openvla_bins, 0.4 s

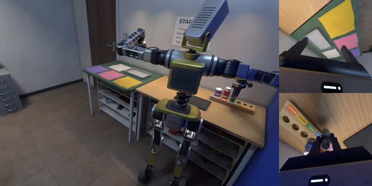R 803 22 1181, -7 88 47, -92 13 -37, 32. L -7 -393 1394, -9 69 72, -99 -2 -10, 110. Base. Camera 1451, 6 -88 -47

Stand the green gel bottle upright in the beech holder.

183 124 143 128 128 128 65 128 128 128 128 128 128 255 128 128 128
